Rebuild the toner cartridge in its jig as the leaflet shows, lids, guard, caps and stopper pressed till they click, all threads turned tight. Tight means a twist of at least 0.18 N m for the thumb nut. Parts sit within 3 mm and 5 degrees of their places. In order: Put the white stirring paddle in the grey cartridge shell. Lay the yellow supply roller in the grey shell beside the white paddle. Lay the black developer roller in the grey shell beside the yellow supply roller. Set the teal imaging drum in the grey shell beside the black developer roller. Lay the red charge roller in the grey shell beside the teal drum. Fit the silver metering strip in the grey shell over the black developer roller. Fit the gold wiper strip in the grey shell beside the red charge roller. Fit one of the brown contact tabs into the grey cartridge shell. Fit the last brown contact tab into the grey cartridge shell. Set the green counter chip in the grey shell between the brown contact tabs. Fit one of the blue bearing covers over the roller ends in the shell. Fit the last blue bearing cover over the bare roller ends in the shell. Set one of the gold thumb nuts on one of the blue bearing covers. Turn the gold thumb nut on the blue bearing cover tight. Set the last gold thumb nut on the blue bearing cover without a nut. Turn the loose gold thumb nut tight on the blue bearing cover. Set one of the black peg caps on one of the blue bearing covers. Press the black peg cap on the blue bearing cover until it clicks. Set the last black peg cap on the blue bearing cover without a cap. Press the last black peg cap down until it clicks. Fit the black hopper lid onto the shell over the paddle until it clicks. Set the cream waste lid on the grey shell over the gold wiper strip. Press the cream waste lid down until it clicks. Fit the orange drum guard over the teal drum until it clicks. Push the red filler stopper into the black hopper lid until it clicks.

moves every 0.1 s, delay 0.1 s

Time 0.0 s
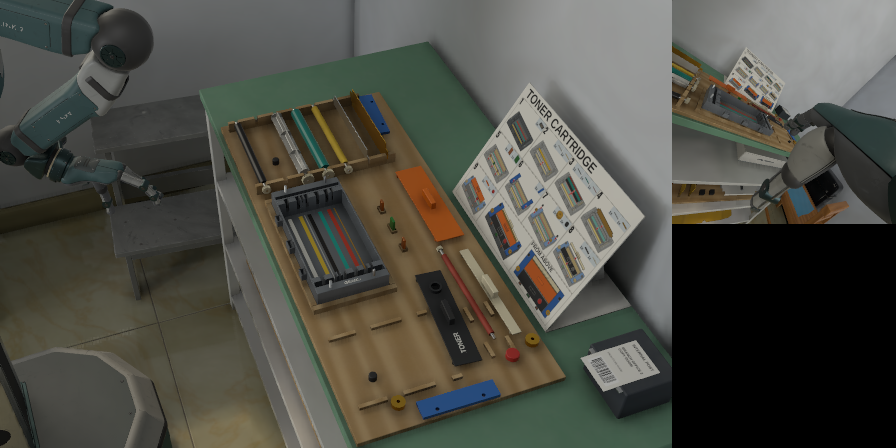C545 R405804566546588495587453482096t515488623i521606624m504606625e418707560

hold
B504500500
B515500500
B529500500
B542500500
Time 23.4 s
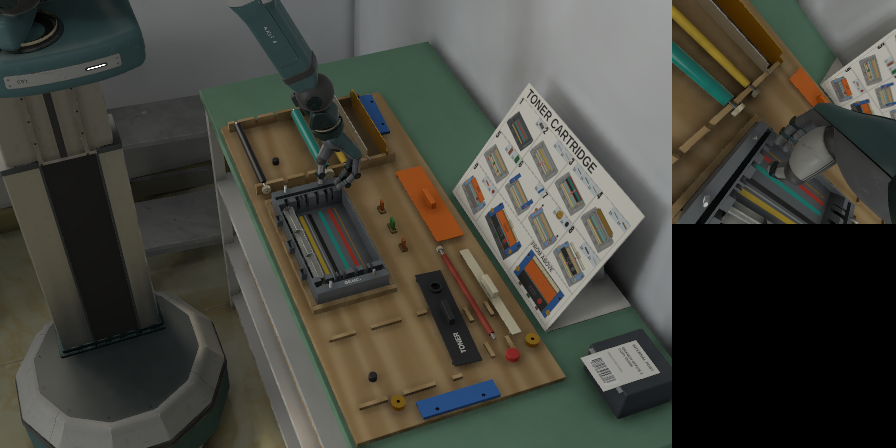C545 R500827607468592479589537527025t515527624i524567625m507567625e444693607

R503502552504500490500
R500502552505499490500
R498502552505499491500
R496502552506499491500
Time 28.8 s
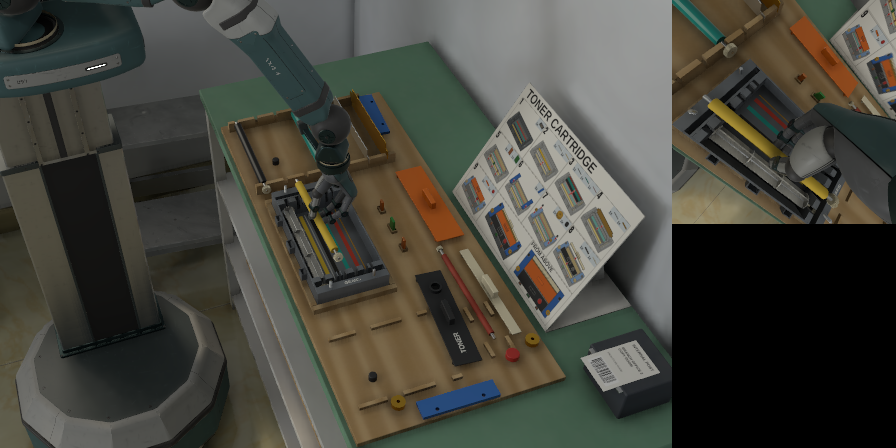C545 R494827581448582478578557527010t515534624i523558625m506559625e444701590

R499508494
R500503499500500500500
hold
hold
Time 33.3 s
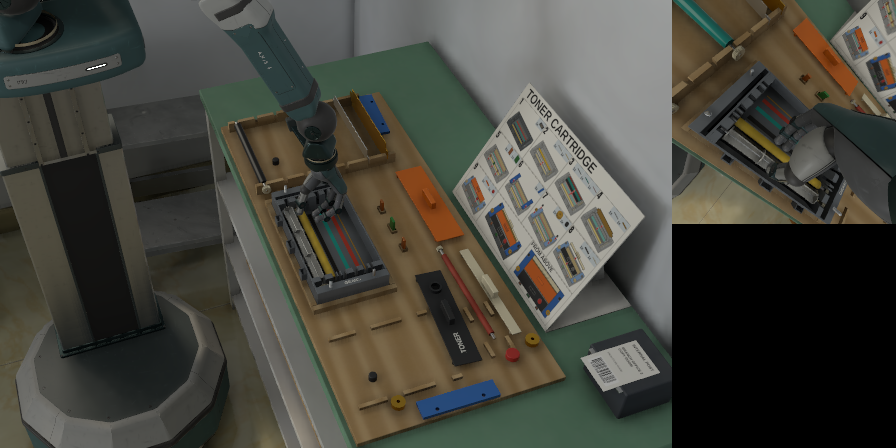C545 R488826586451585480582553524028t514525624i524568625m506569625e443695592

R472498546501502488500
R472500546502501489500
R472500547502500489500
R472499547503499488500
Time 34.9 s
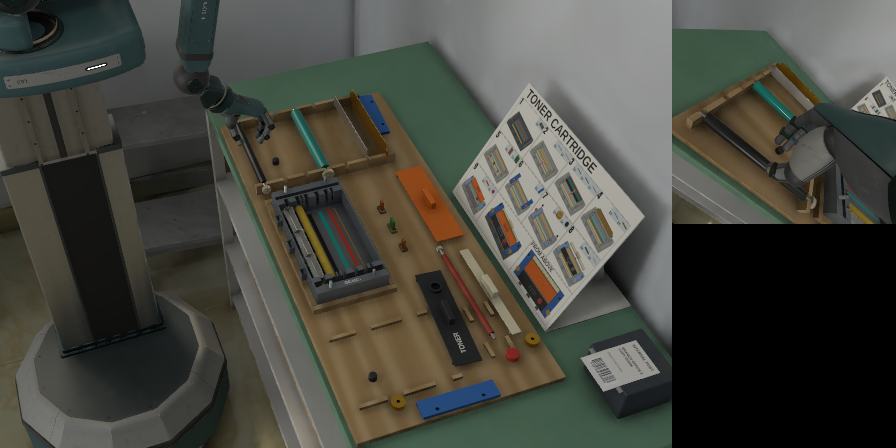C545 R454829645500600500594500534028t514525624i524568625m506569625e438689636

R500512500
R500523500
R500523499
R500517499t501504500i500495500m500495500
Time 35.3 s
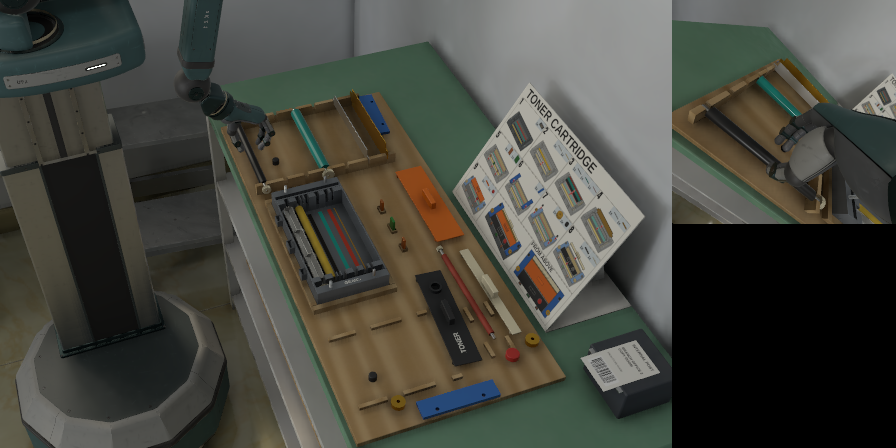C545 R454834646500600500594500534028t514525624i524568625m506569625e439694636

R499511499
R499507500i500495500m500495500
R500504500t500503501i500495500m500495500
Ri500495500m500495500
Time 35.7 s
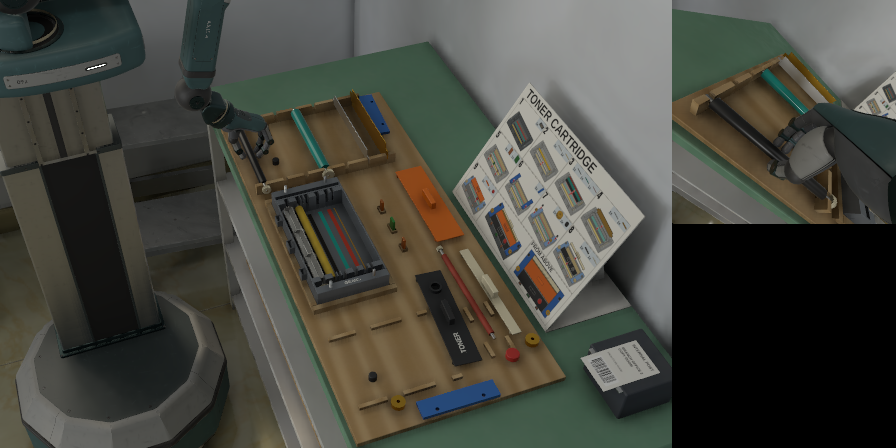C545 R454840646500600500594500534019t515529624i524563626m506563625e440700636

Rt500504500i500494500m500495500
Rt500501500i500499500m501500500
Rt501511497i499495498m500497498
Rt502520493i498491496m499492496
Rt503526490i498487495m499488495
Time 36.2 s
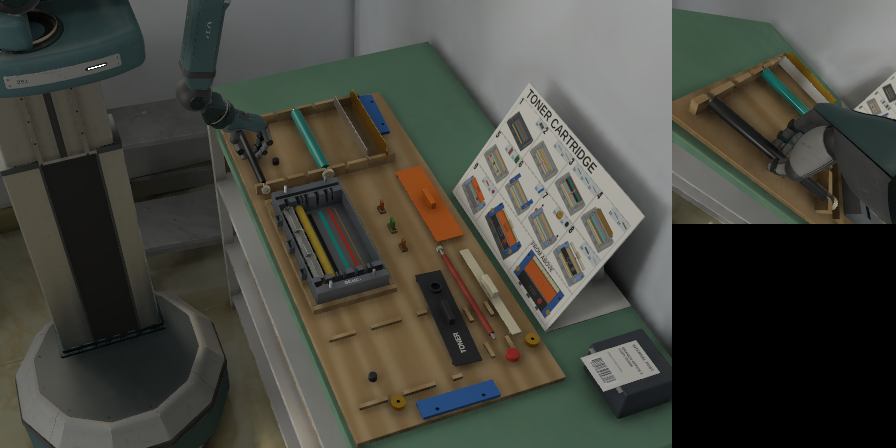C545 R454840645500600500594500534014t515531625i524560626m507560625e440700636

Rm499489495
Ri498486495m500488495
hold
Rt502525490
hold
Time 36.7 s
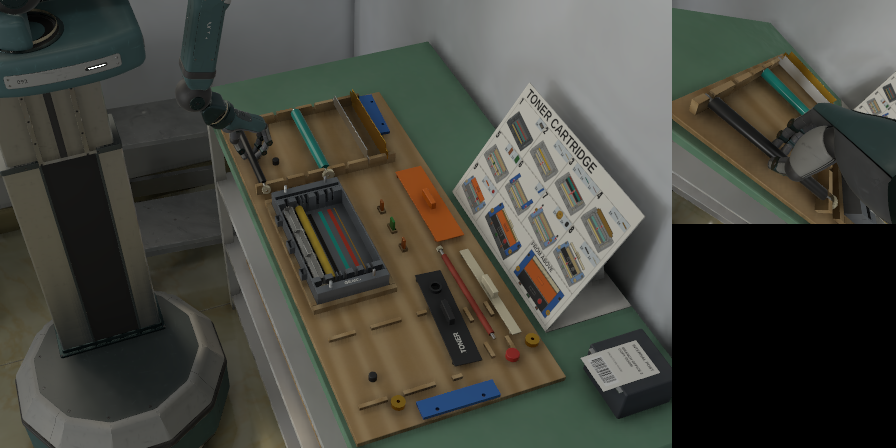C545 R454840645500600500594500534012t516532624i525559626m507559625e440700636

R500499500
R500494500
R500488500
R501479498499500501500
R504474493498500502500
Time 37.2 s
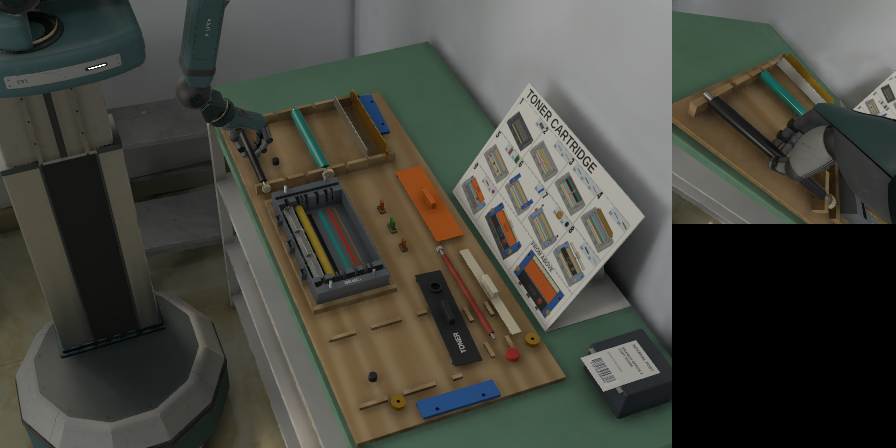C545 R454838645500600500594500534012t516533624i525559626m507559625e440698636

R514475479495502505500
R524481465493504508500
R530488457492504510500
R532493454492504511500
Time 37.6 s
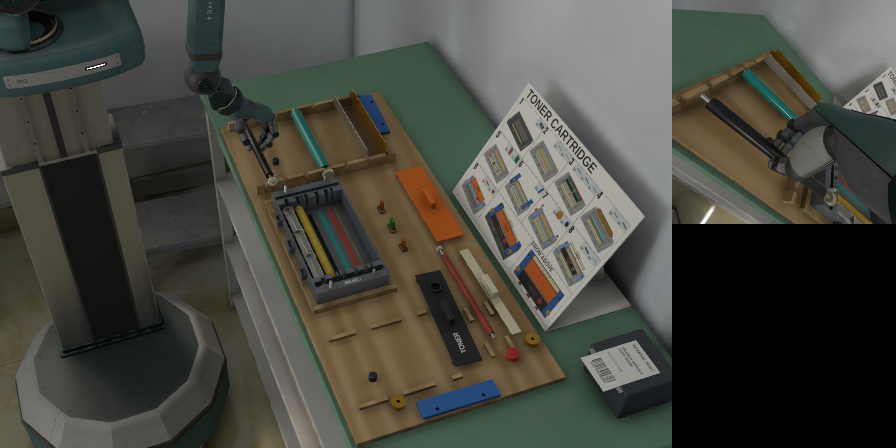C545 R458829639495600495594506532012t515533624i525559625m507560625e439685628

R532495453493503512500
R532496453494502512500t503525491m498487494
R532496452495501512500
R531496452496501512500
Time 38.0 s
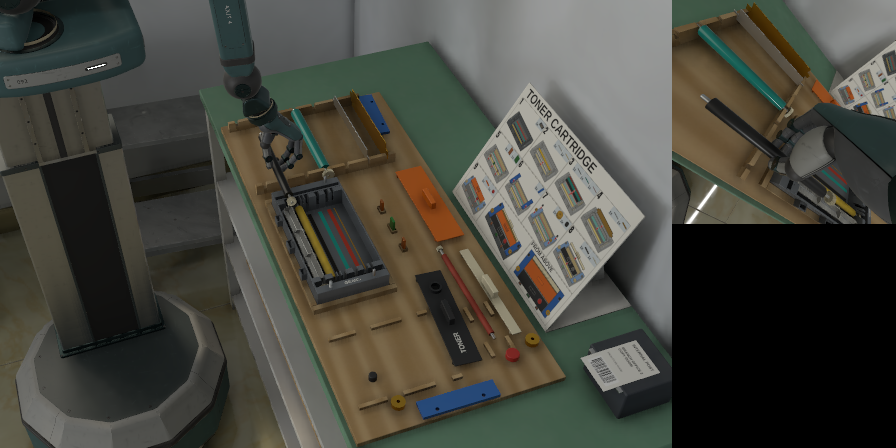C545 R472826618476596484593528525012t515533624i525559625m507560625e441681613

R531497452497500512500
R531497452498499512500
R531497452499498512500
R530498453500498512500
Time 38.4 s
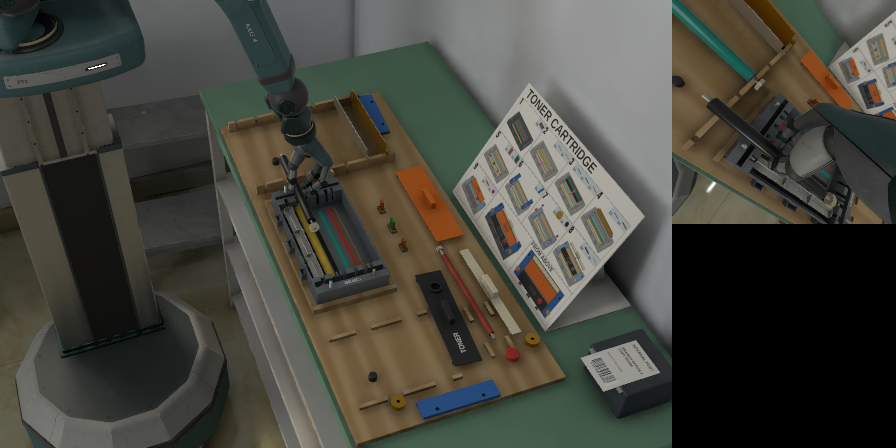C545 R484824600461590481587543524012t515532624i525559625m506559625e442686601

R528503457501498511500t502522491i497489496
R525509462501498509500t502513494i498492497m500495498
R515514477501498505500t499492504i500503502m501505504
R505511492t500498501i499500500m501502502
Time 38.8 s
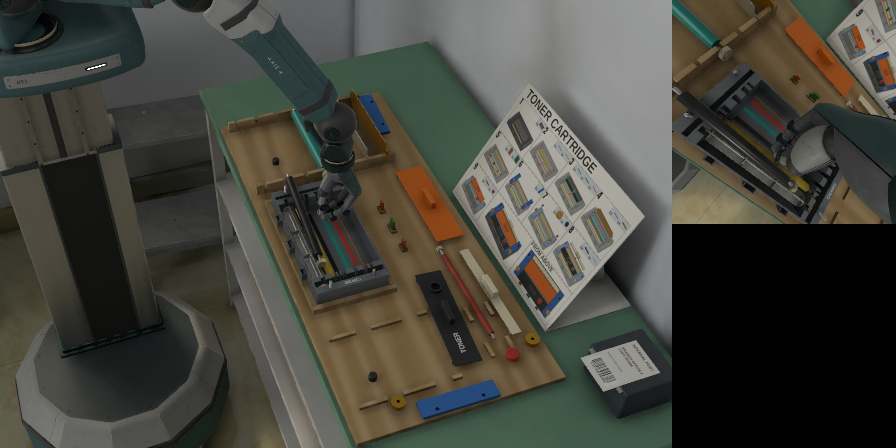C545 R497825579445581480576559527000t516546621i523553624m506551622e444703590

Rt499493503i500502501m501505503
hold
R500500500500500500500t500487502i501510501m500511501
Rt500486500i501513500m500513500
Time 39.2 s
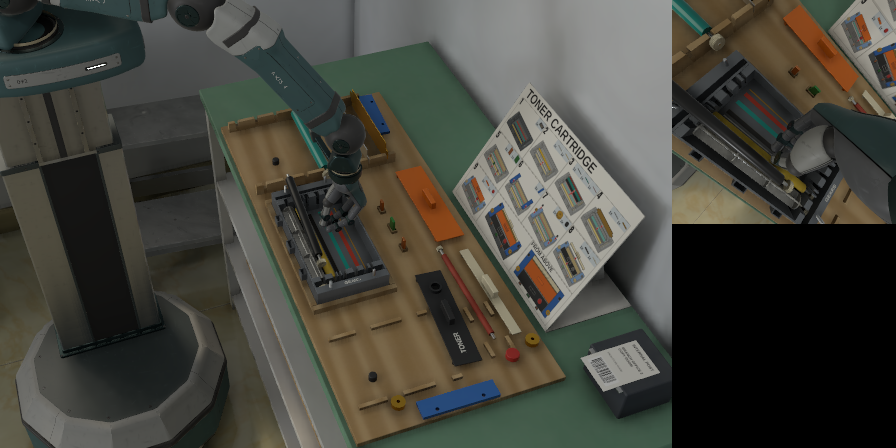C545 R498828577444580479575560527001t515540624i523555625m507555625e444708589

Rt500489500
Rt500494500i500506500
hold
hold
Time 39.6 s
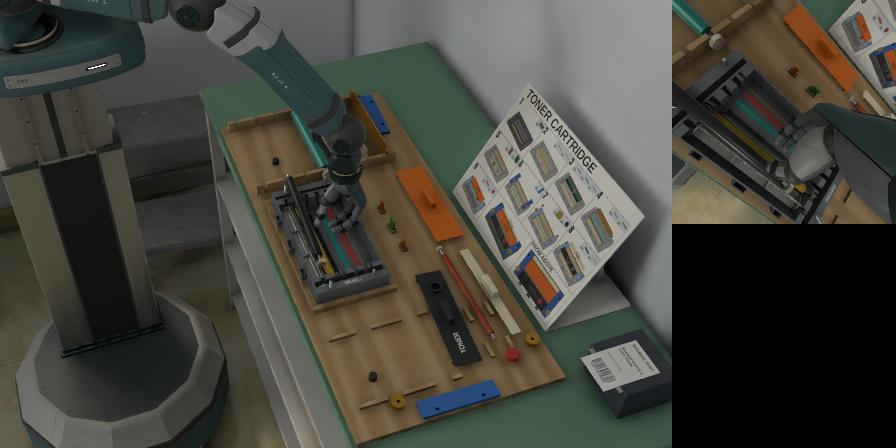C545 R498828577444580479575560527026t515526624i524568625m507568625e444709589

hold
hold
R494498511500501498500t500499500m500501500
R488497523499502495500
R483496534499502492500
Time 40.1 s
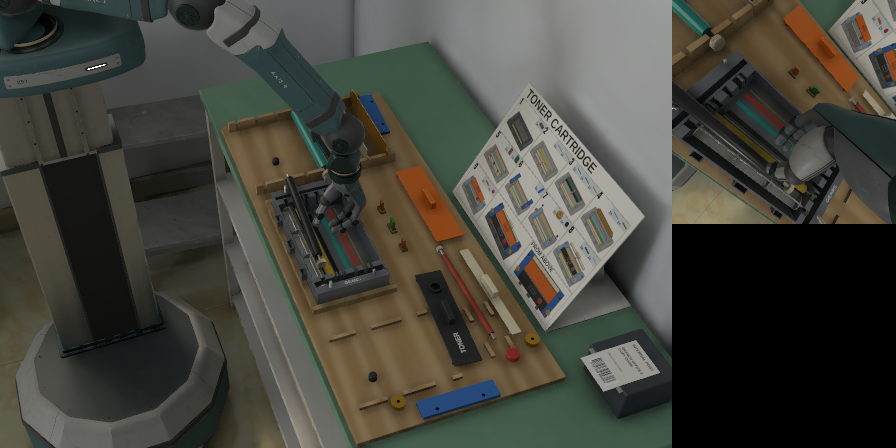C545 R497828578444581479576559527028t515525624i524568625m507568625e444706590

R479496541499502491500
R478496545500503491500
R478496546501503490500
R477496546502502490500
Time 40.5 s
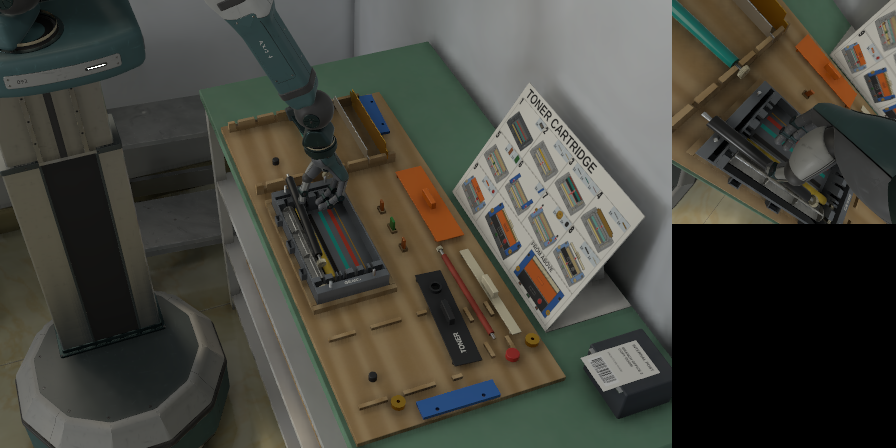C545 R490827595455587480584549524029t515525624i524568625m507569625e444692599

R477496546502501491500
R477496546503501491500
R477496546504501491500
R477496546505500491500
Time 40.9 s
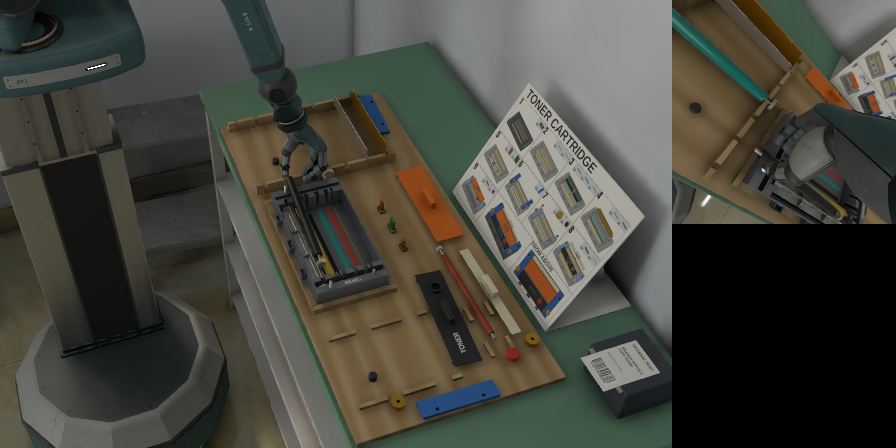C545 R482825612466593484590537523029t515525624i524568625m507569625e442683611

R477497546505499491500
R477497547506499491500
R477497546507499492500
R477497546508498492500
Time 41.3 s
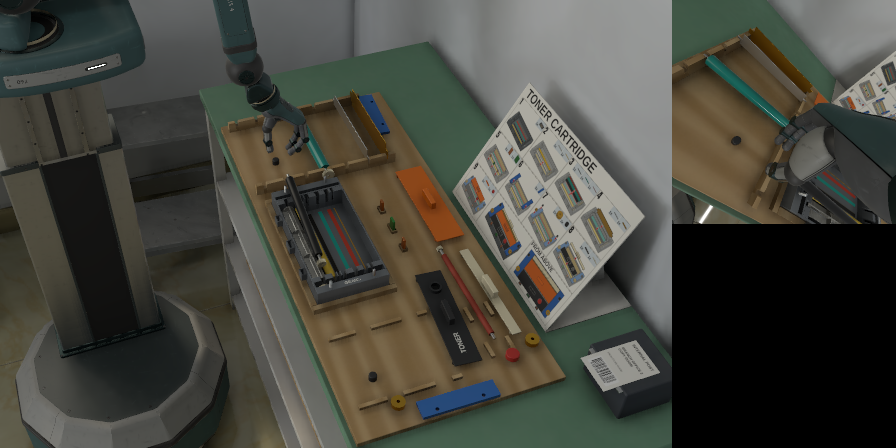C545 R472824631479597490594522526029t515525624i524568625m507569625e439680624

R477497546508498492500
R478498543509498494500
R480498539508498495500
R485498531507498496500
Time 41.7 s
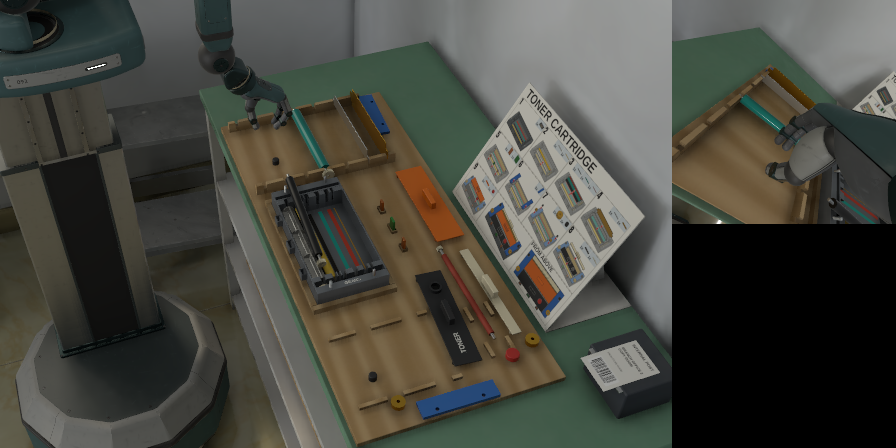C545 R463822651491600501595508530029t515525624i524568625m507569625e435680637

R489499522505498497500
R494500512
R497500505
hold
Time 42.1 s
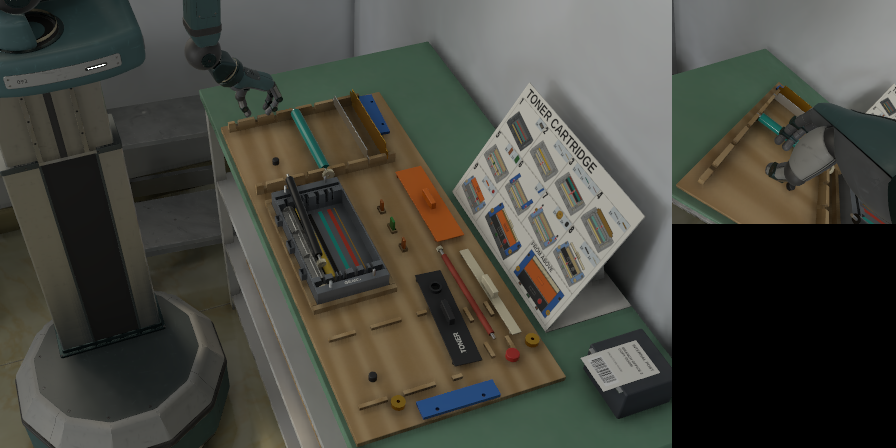C545 R458822662496599509594500533029t515525624i524568625m507569625e433682644

hold
hold
B506500500
B516500500
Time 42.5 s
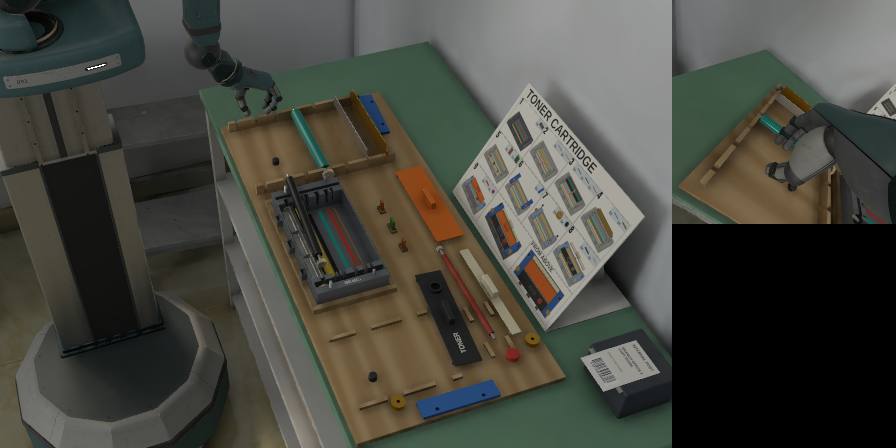C545 R457822663496599510594500533029t515525624i524568625m507569625e432682644

B527500499
B538500499
B548500498
B555500498
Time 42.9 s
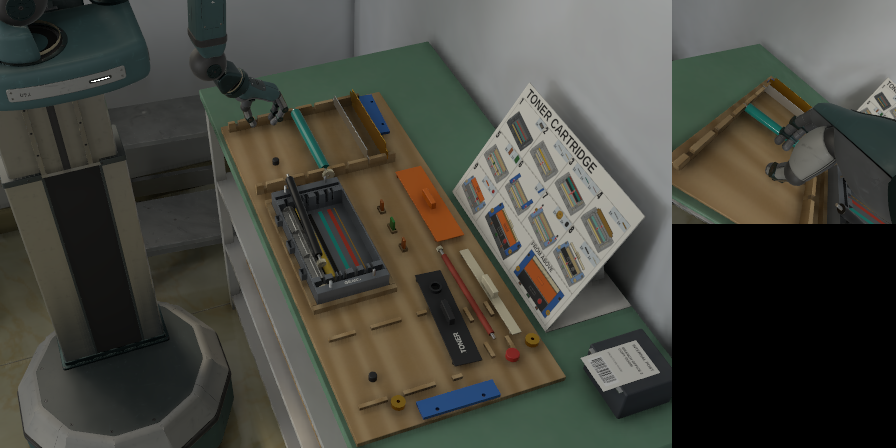C545 R461822653496599509594500533029t515525624i524568625m507569625e436682634

B560500498
B564500498
B566500498
B566500498
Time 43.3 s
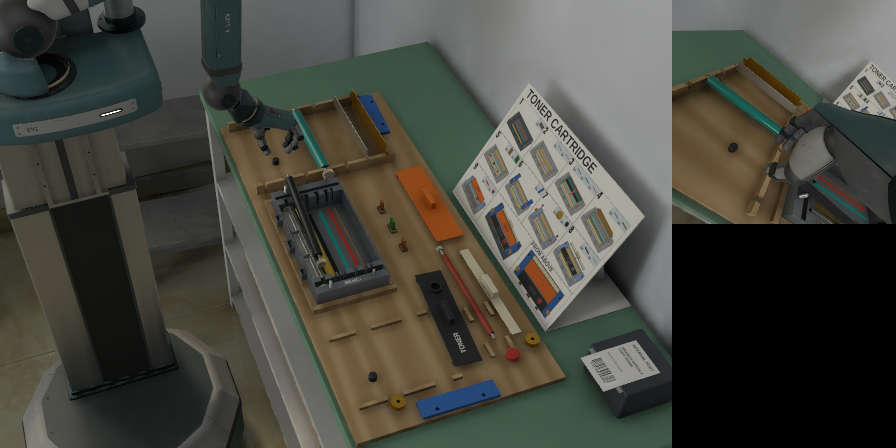C545 R472822625496599510595500532029t515525624i524568625m507569625e445682610

B564500499
B560500499
B553500499
B545500498
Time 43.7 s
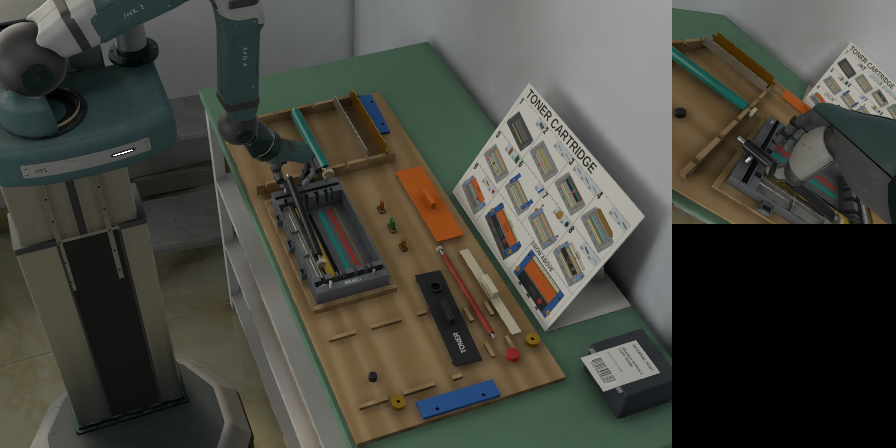C545 R482822599496599510595500532029t515525624i524568625m507569625e455682584

B535500499
B525500499
B513500500
hold
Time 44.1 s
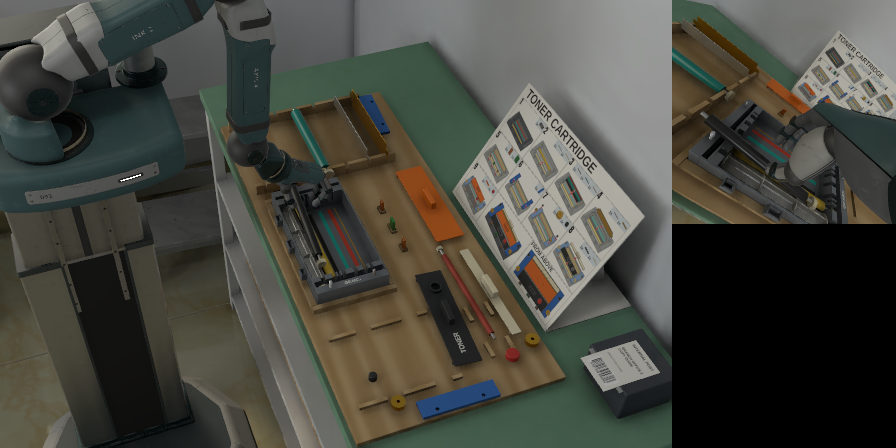C545 R487822586496599510595500532029t515525624i524568625m507569625e461682569

hold
hold
hold
hold
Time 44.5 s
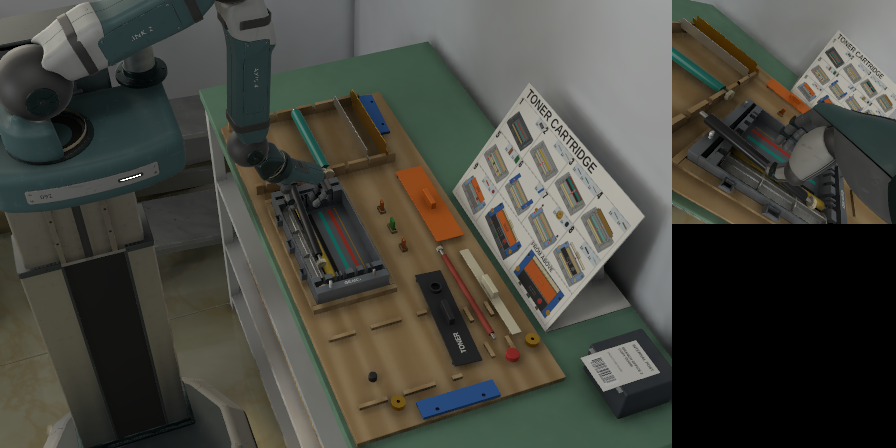C545 R486822586496599510595500532029t515525624i524568625m507569625e461682568

hold
hold
R499512502501500500500
R498524503
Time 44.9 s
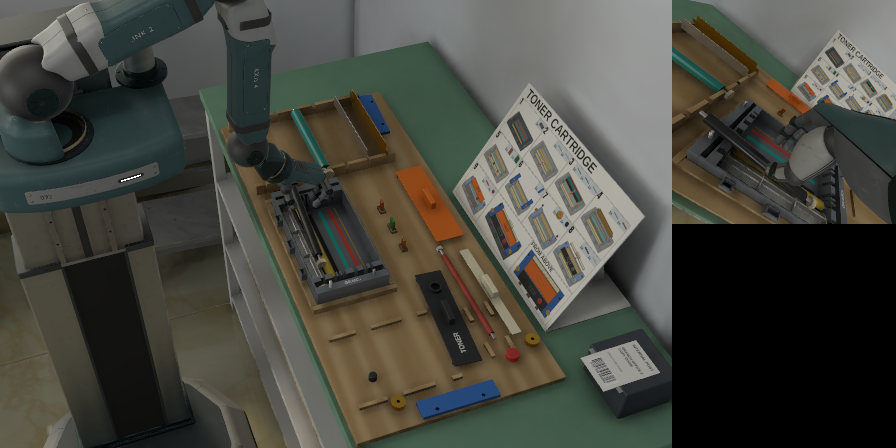C545 R487822586497599510595500532029t515525624i524568625m507569625e461682568

R498524502
R499517501t500505500i500495500m500495500
R499511500
R499507499t500505500i500495500m500495500
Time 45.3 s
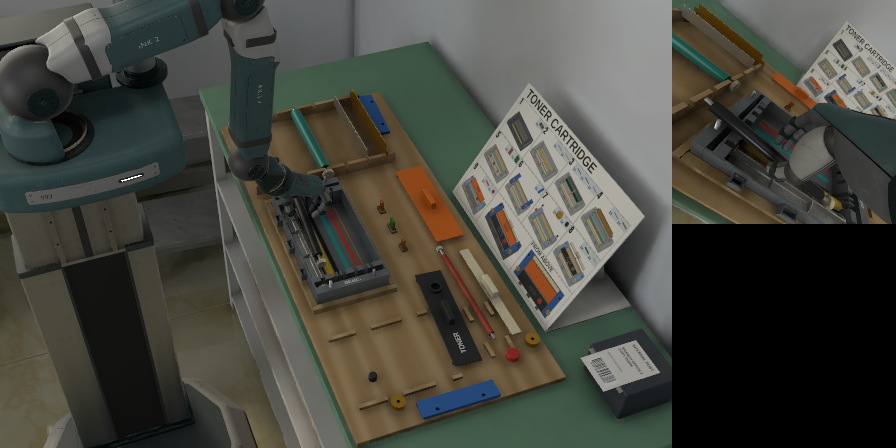C545 R486832587496599510595500532024t515527624i524566625m507567625e463691570

R501503500t500505500i500495500m500495500
Rt500504500i500495500m500495500
Rt500504500i500494500m500495500
Rt500502500i500499500m500499500
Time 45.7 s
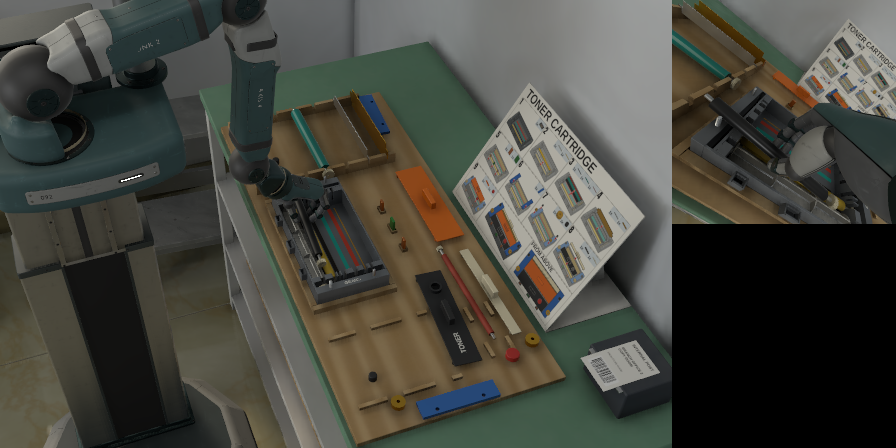C545 R486833587496599511595500532015t515531625i524561626m507561626e463693570

Rt501511497i499495498m499496498
R499501500t502521492i498491496m499492495
Rt503527489i498487495m499488494
Rt503525490
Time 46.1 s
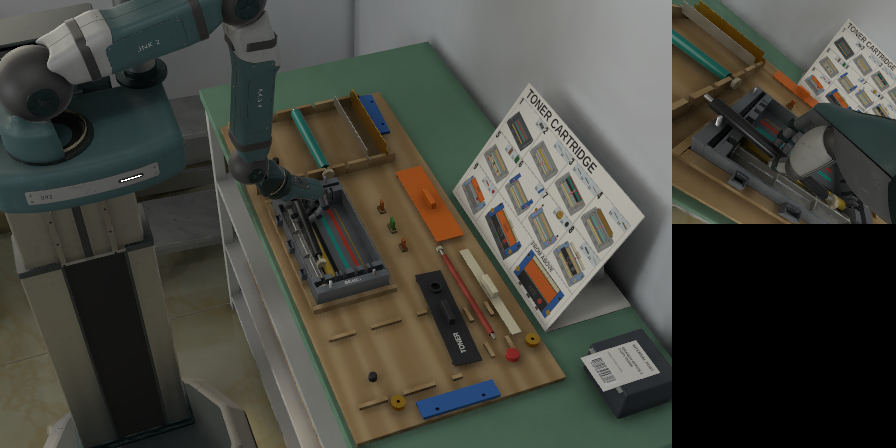C545 R486833587496599511595500532012t515533624i524560625m506560625e464693570

Rt503525490i497486495m499488495
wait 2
R500495500
R501490499500500501500
R505487496496500506500
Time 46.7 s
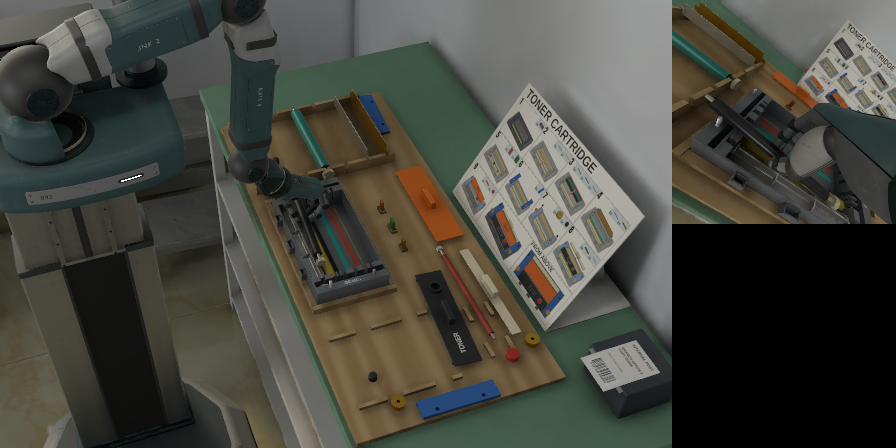C545 R486832587496599510595500532012t515533624i523560625m506560625e463692570

R511488493492499512500
R517491489488498519500
R521495486485497524500
R522498485486496526500
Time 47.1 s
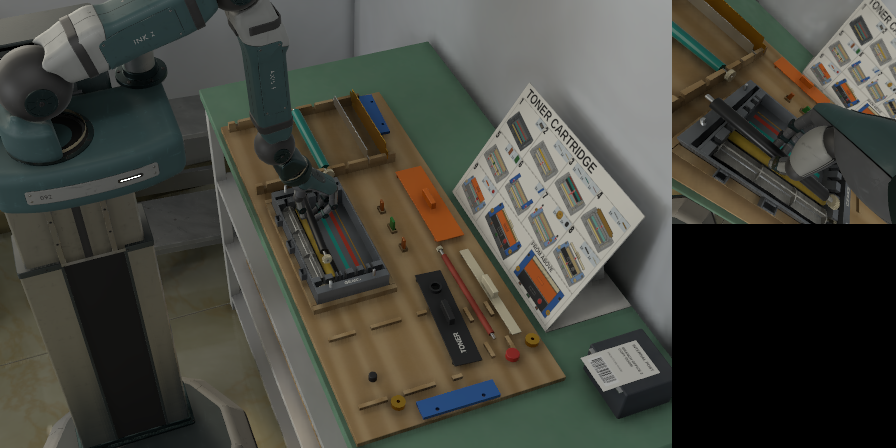C545 R490828583475597496592524531012t515533624i523560625m506560625e463684566

R522500485487496525500
R517505488491497520500
R510510492495498513500
R504508496498499506500
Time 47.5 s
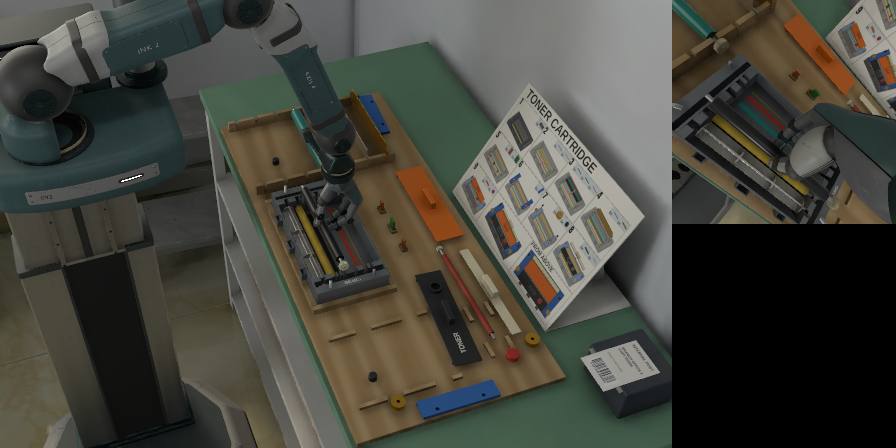C545 R497828578448583481578555529012t515533624i523560626m506560625e466689562

hold
hold
R500501500500501499500
R501503501501501498500
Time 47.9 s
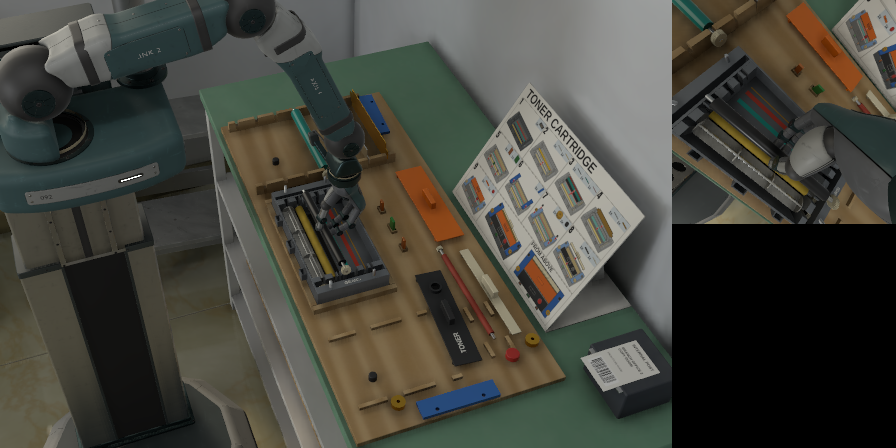C545 R498830577444580479575560529012t515533624i523560626m506560625e467693561

hold
hold
hold
R500501499
R500503499500500501500
